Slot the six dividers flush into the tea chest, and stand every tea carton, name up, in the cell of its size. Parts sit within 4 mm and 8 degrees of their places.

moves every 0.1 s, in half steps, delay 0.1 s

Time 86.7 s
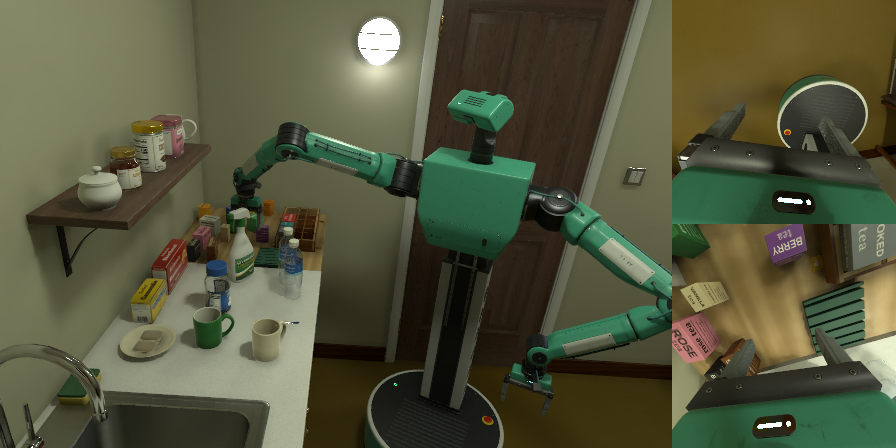C524 R421697674501600501598499481089e472591615 L662768525500600501411500546110e733657503

hold
hold
hold
R504494502500502500500 L502496500
R502484502e500488498 L502488500e498488500
R502470502e500472500 L502474500e498474500
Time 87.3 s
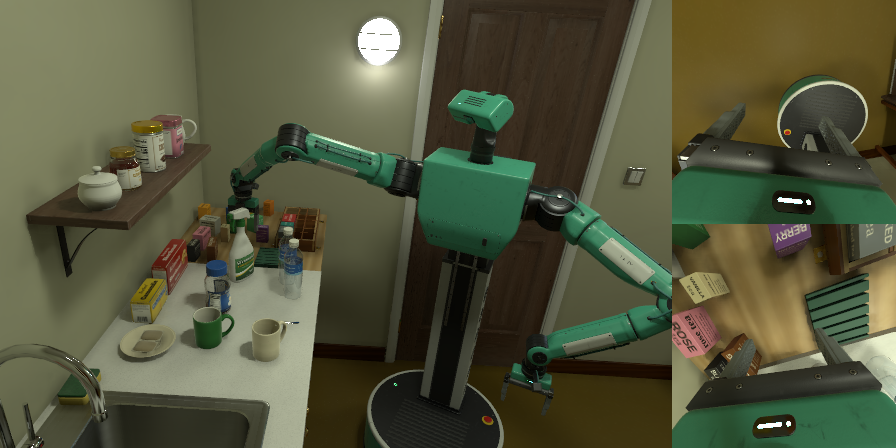C524 R421696673501600501598499480089e472591615 L662768525500600501411500545110e733656503

R502458502e500460500 L502460502e498460498
R504450502e502456496 L502450502e500454498
R504446500e502454494 L502446500e502452500
R504448500e502454496 L502450500e502454500
R502452500e500458498 L502456500e500458500
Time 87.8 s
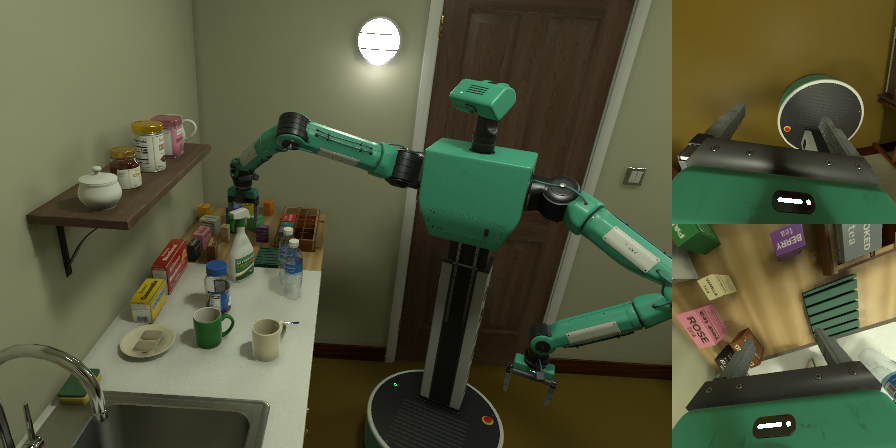C524 R421684673501600501598499480089e472579614 L662756525500600501411500545110e733644503

R502456502e500460498 L502458500e498458498
R502460502e500462498 L502460500e496460498
R502460502e500462498 L502460502e498462498
R502462500e500464498 L502464502e498464500
R504458500e500462498 L502460500e498462500
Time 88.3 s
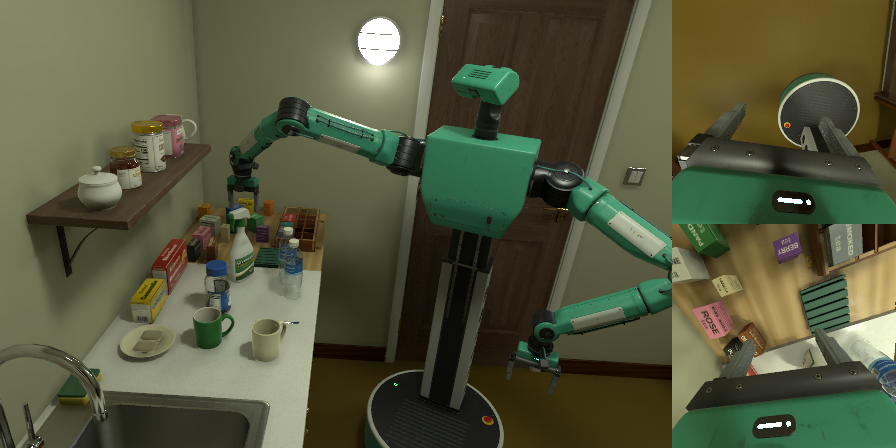C524 R421674674501600501598499480089e472568615 L662745525500600501411500546110e733634503

R504458500e500462498 L502462500e498462500
R502458500e500462498 L502460500e498460500
R502458502e500462498 L502460502e498460498
R502462502e498464500 L502462500e496462498
R504474502e496470502 L502474500e492470498
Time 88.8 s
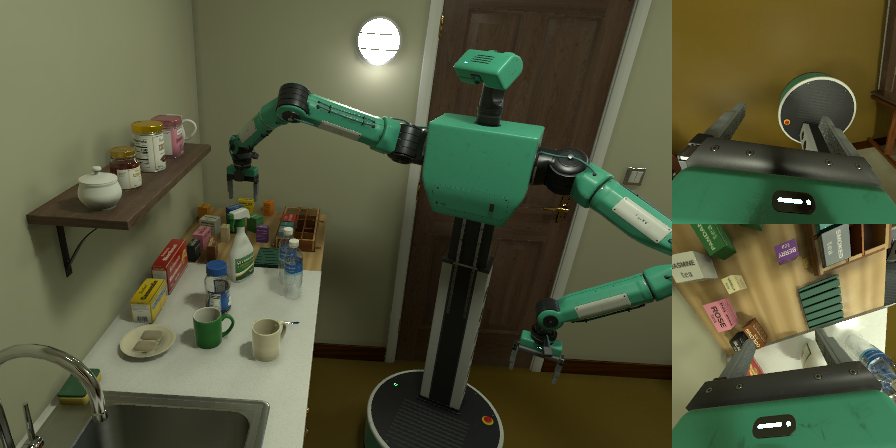C524 R421663674501600501598499480089e472558615 L662735525500600501411500546110e733623503

R504486500e498482500
Re500496496 L502498502
hold
hold
R502496502
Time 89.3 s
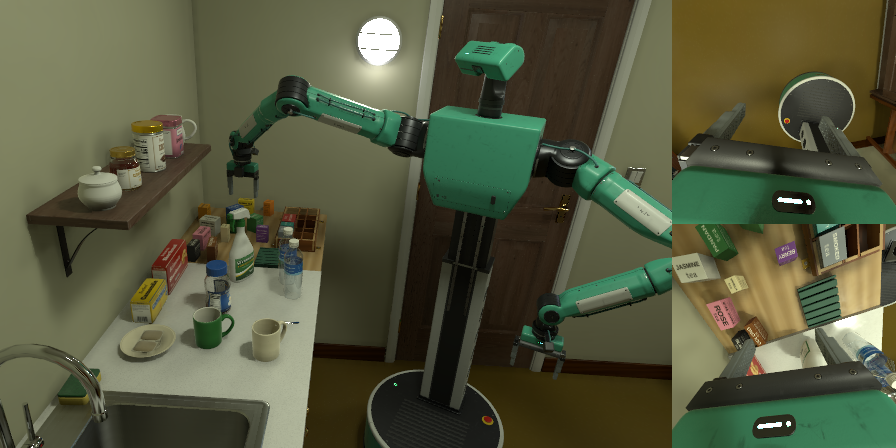C524 R421661673501600501598499480089e472556615 L662733525501600501411500546110e732621503

hold
B496496500
B488489499
B479480499
B471473498
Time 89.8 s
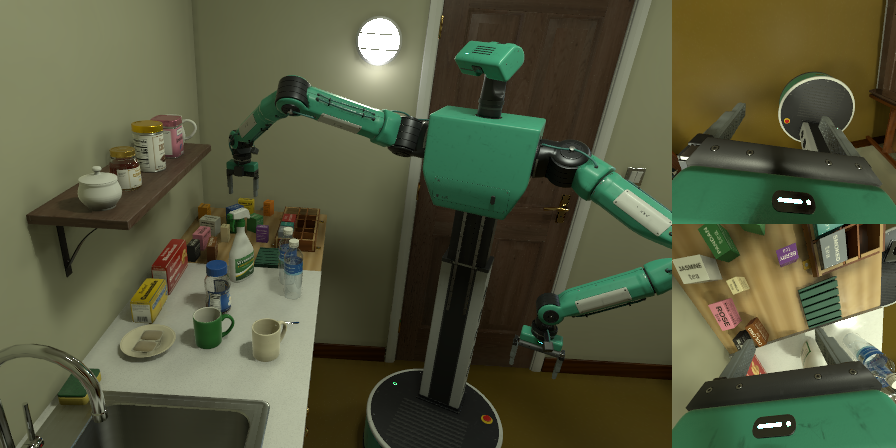C524 R420660677501600502598500480089e470556621 L661733528500600501411500546110e731621509

B464467497
B458461496
B454457496
B452455496
B451454496
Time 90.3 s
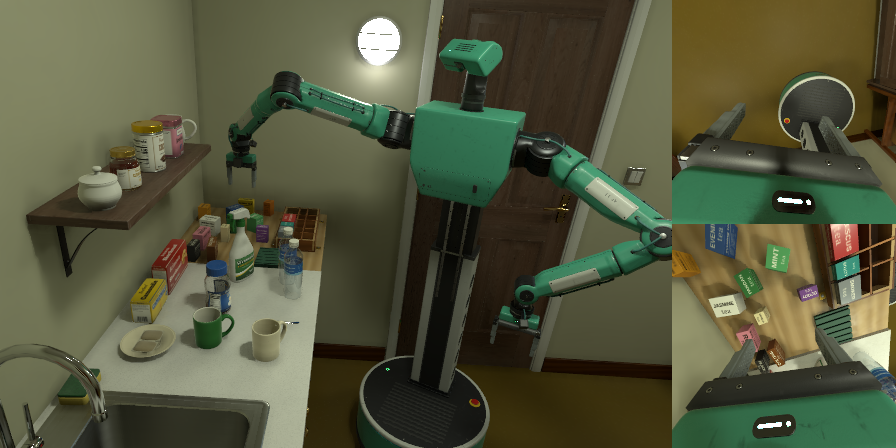C524 R413661708501600501598499479089e462556652 L652733556500600501412500547110e721621537

B452455496
B453457496
B457461496
B463465496
B470472497
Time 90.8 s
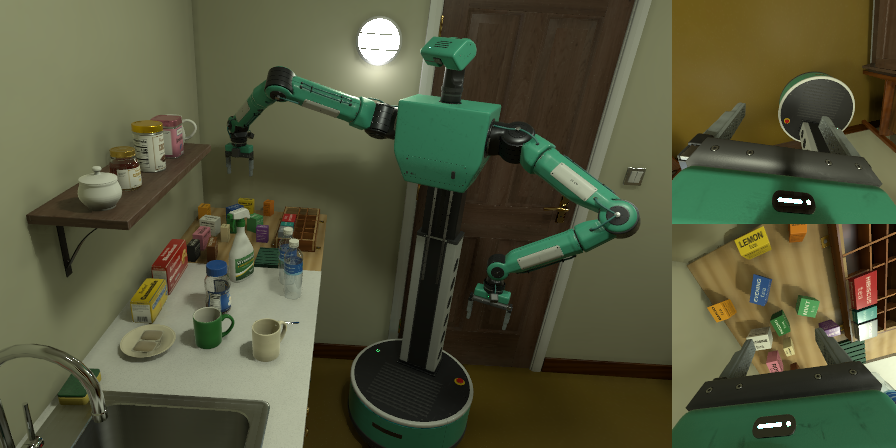C524 R405661743501600501597499478089e454556685 L642732588501600500412500548110e711621566

B478479498
B486487499
hold
hold
hold
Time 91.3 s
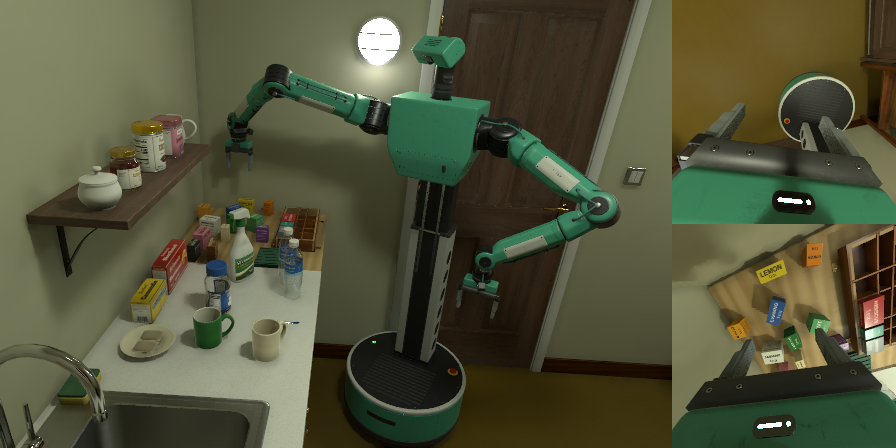C524 R402661755501600501597499477089e452556694 L638732599501600501412500548110e708621574

hold
hold
hold
hold
hold
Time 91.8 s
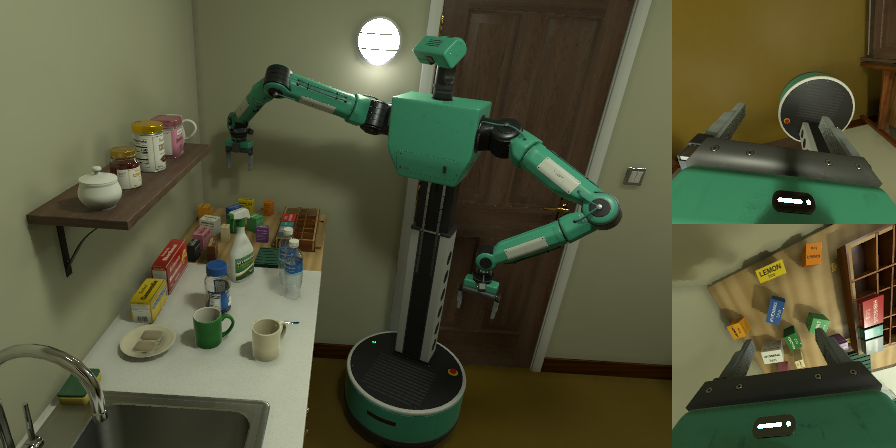C524 R402661755501600501597499477089e451556695 L638732599500600501413500548110e708621574

hold
hold
R502500498
R491512488
R479526471
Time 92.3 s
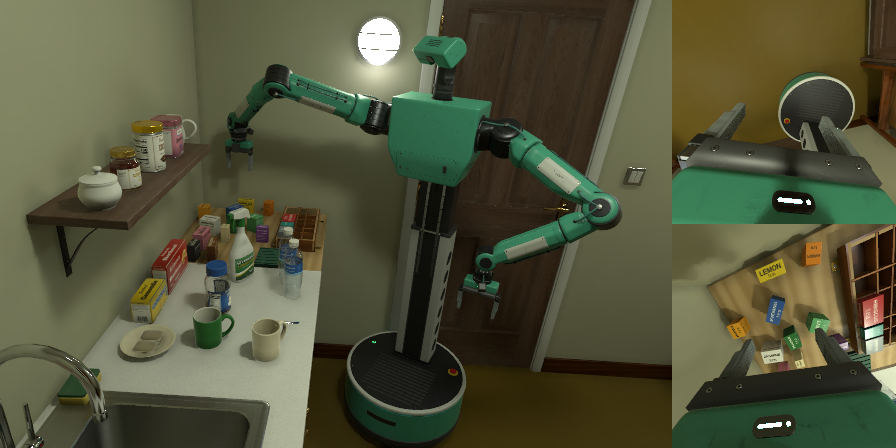C524 R402661754501600501597499477089e451557694 L639733598500600501413500548110e708621574

R466540452
R457550440
R453554436
R453556436
R453556436
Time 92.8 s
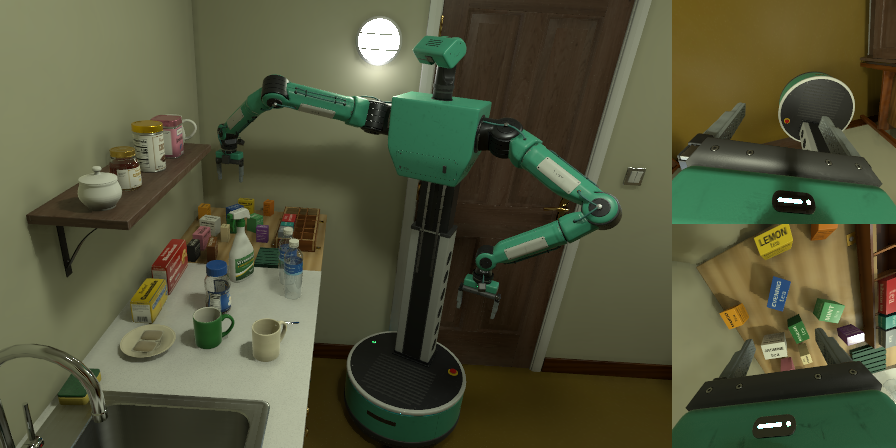C524 R391674740501600501597499477089e449569689 L639733598500600501413500548110e708621574

R455556436498500502500
R457556438
R459556442
R464554450
R474548463e502572494
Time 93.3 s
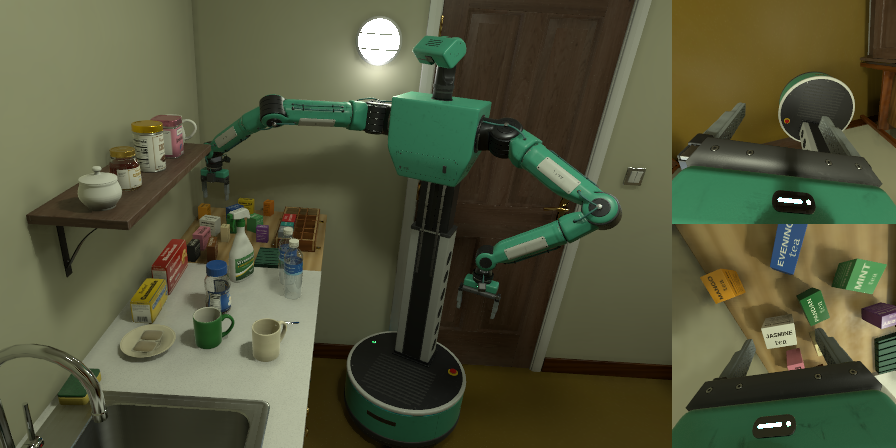C524 R379690724501600501597499477089e448587687 L639733598500600501413500548110e708621574

R485538479e506560492
R494528490e504546496
R498512496e502524500
Re502508498
hold
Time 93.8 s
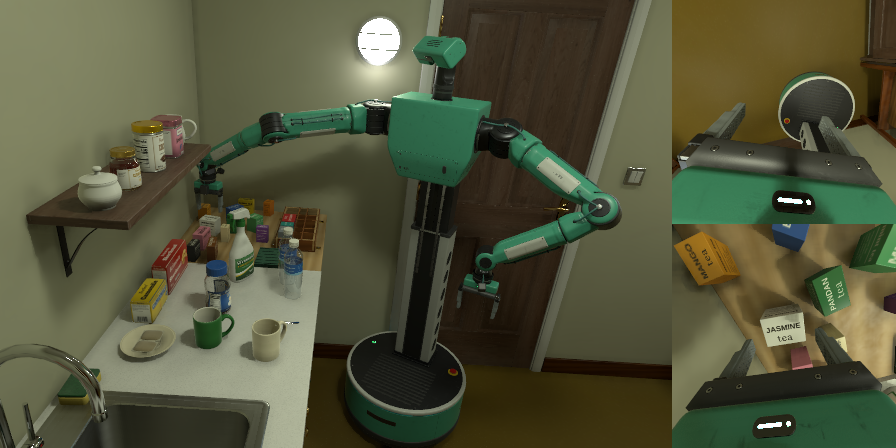C524 R375698719501600501597499477089e449597686 L639732598500600501413500548110e708621574

R504498502
hold
hold
Re504512492
Re509528482
Re513546475
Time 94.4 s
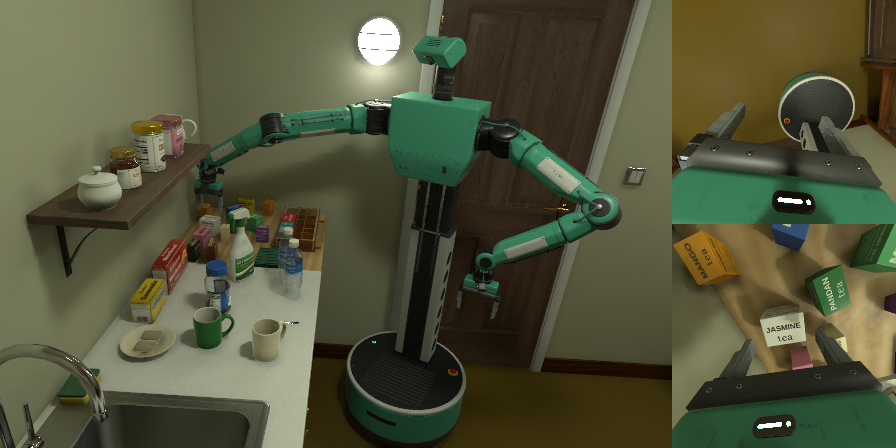C524 R375698719501600501597499477089e450599685 L639732598500600501412500548110e708621574

Re517554475
R502498502e519554481
Re517556489
Re518558491
Re516548495
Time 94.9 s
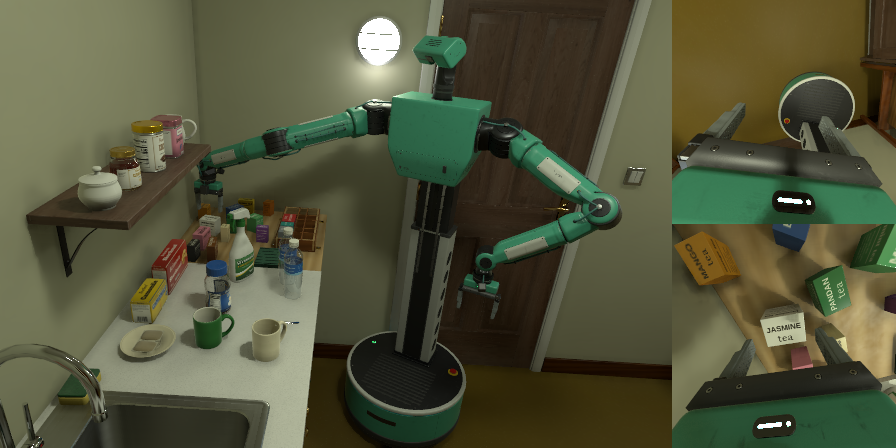C524 R375698719501600501597499477089e454614680 L639733598500600501413500548110e708621574

hold
hold
hold
R504504502488500505500
R504514502476500507500
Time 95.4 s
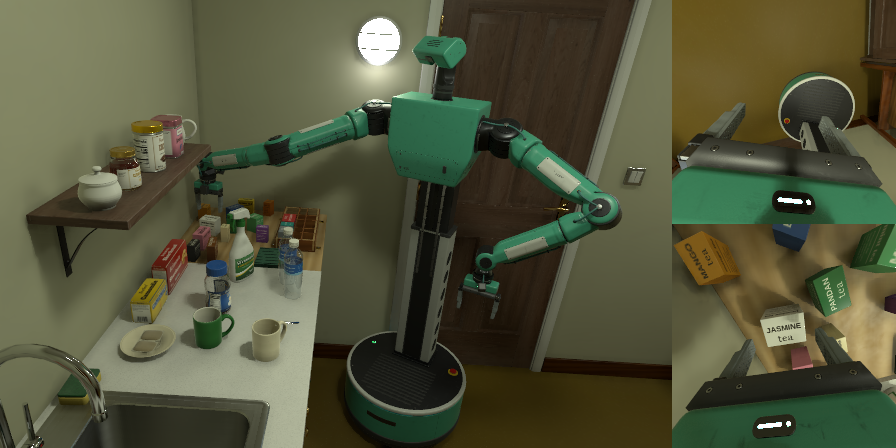C524 R375698719500600500597500478089e455616680 L639733598500600501412500548110e708621574

R502518502474500507500
R502516498480500505500
R502508498
R502500498496500502500
hold
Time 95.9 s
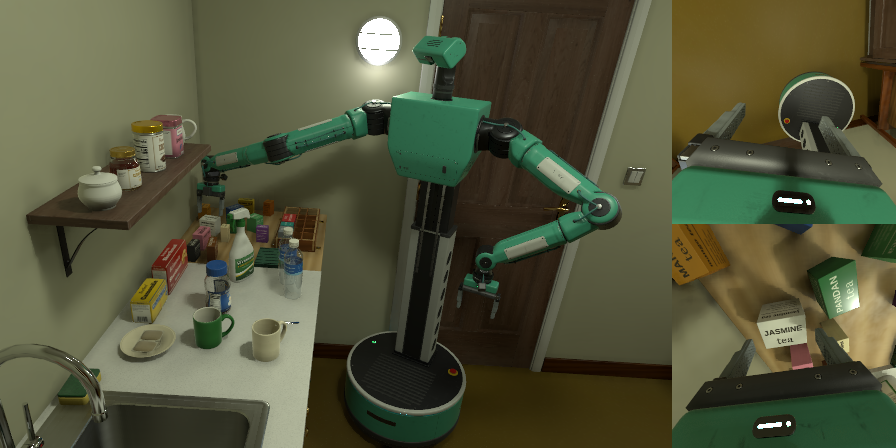C524 R375703719496599483597500478089e453616685 L639732598501600501412500548110e708621574

hold
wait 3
R504498502
hold
hold
hold
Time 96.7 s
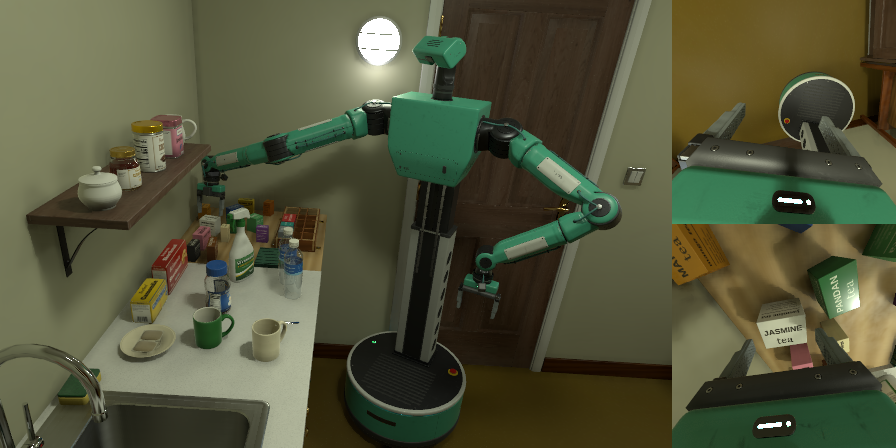C524 R375703719496598483597500477089e453616685 L639733598500600501413500548110e708621574

R502508498
R500518496
R500530498
R500532500
R502526502
